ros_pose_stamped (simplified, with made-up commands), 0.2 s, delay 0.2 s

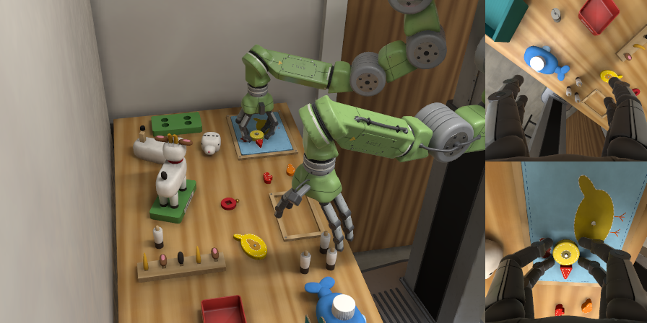R 408 -390 27, 0 0 -100, -100 6 0, 38, tips 19 -27 146, 18 27 146, -18 27 146, -18 -28 146. L 513 241 251, -1 0 -100, 53 -85 -1, 126, tips 18 74 147, 18 -74 147, -18 -74 147, -18 74 147. Base. Camera 938 1045 1115, -25 -75 -62, -95 32 0
right_pose: {position: {x: 0.4076, y: -0.3901, z: 0.0269}, orientation: {x: 0.687, y: -0.726, z: 0.002, w: 0.001}}
right_gripper: {position: 0.0381}
right_thumb: {thumb_x: 0.0189, thumb_y: -0.0270, thumb_z: 0.1458}
right_index: {index_x: 0.0184, index_y: 0.0271, index_z: 0.1462}
right_middle: {middle_x: -0.0184, middle_y: 0.0273, middle_z: 0.1461}
right_ring: {ring_x: -0.0184, ring_y: -0.0276, ring_z: 0.1462}
left_pose: {position: {x: 0.5134, y: 0.2406, z: 0.2507}, orientation: {x: -0.962, y: -0.274, z: 0.002, w: 0.003}}
left_gripper: {position: 0.1261}
left_thumb: {thumb_x: 0.0184, thumb_y: 0.0740, thumb_z: 0.1466}
left_index: {index_x: 0.0184, index_y: -0.0741, index_z: 0.1465}
left_middle: {middle_x: -0.0184, middle_y: -0.0741, middle_z: 0.1465}
left_ring: {ring_x: -0.0184, ring_y: 0.0741, ring_z: 0.1465}
base: {forward: 0.0000, left: 0.0000, turn_left: 0.000}

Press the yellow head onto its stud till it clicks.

right_pose: {position: {x: 0.4076, y: -0.3895, z: 0.0415}, orientation: {x: 0.687, y: -0.726, z: 0.002, w: 0.001}}
right_gripper: {position: 0.0400}
right_thumb: {thumb_x: 0.0179, thumb_y: -0.0272, thumb_z: 0.1458}
right_index: {index_x: 0.0184, index_y: 0.0268, index_z: 0.1462}
right_middle: {middle_x: -0.0184, middle_y: 0.0268, middle_z: 0.1461}
right_ring: {ring_x: -0.0184, ring_y: -0.0267, ring_z: 0.1462}
left_pose: {position: {x: 0.5133, y: 0.2407, z: 0.2507}, orientation: {x: -0.962, y: -0.275, z: 0.002, w: 0.003}}
base: {forward: 0.0001, left: -0.0001, turn_left: 0.000}
